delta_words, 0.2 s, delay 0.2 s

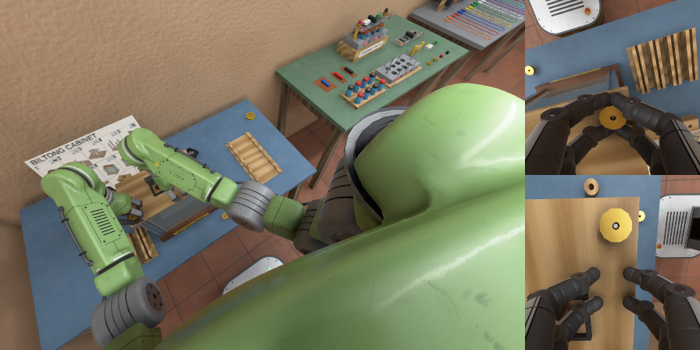R -297 662 299, 0 100 0, 57 0 -82, 24, tips 19 -21 147, 18 19 147, -18 19 147, -18 -19 147. L -426 663 203, 0 100 0, -95 0 -31, 0, tips 19 4 144, 18 -8 145, -18 -5 144, -18 9 146. Base. Camera 1676, 0 88 48, 100 0 0

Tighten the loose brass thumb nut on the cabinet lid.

R right 3 down 12 tipright 1 close 5t500504499i500499500m500500501r500501500 L left 1 down 3 cw 32t499503501i500501500m500497501r500498500 B500500500
